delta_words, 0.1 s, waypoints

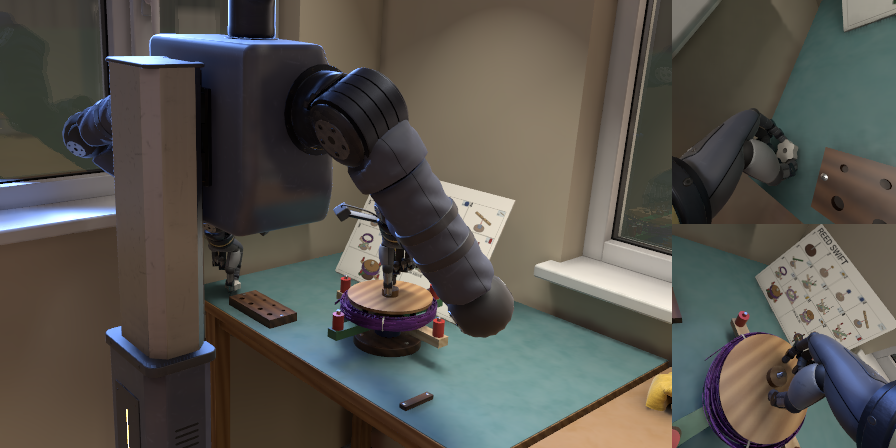R 131 532 1395, 1 100 2, 23 -2 97, 31, tips 16 15 124, 16 78 126, 6 44 74, -10 41 65, -21 39 59. L -219 635 1635, 0 100 0, -7 0 -100, 18, tips 15 -23 124, 15 -69 125, 7 -44 66, -9 -40 58, -21 -39 53. Base. Camera 658, 1 28 96, 100 -4 0

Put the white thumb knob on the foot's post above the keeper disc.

R right 10 up 16 near 10 tipaway 0 close 1t500500500i500500500m500500499r500500500l500500499 L right 10 up 17 near 8 tipaway 0 close 15t501488497i501512498m500500497r499499498l500499499 B500500500
